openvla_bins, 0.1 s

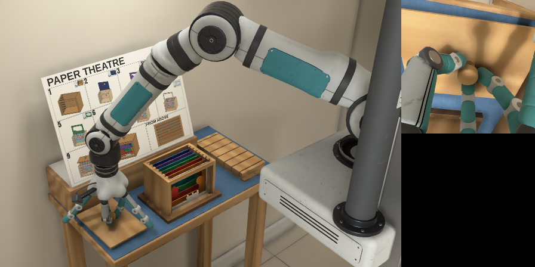R -238 222 1406, -2 85 53, 8 -52 85, 18, tips 0 -17 147, 111 -36 131, 10 14 146, -10 13 147, -110 -36 131. Base. Camera 1757, 1 -85 -52

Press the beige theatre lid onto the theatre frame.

128 127 127 128 128 128 1 128 130 126 126 129 130 128 127 127 129 127 127 130 129 130 128 128 128
